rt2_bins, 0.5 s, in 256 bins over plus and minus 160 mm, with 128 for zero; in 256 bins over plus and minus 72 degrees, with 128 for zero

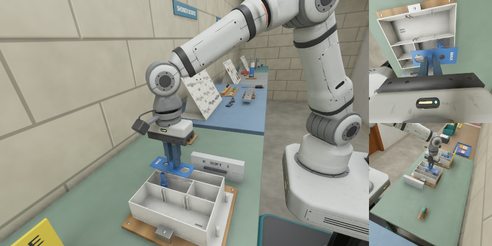R 482 348 139, 0 -1 -100, 100 -6 0, 11. Camera 276 670 424, 41 -81 -42, -90 -42 -8

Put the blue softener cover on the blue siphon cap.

0 131 137 120 128 127 134 240
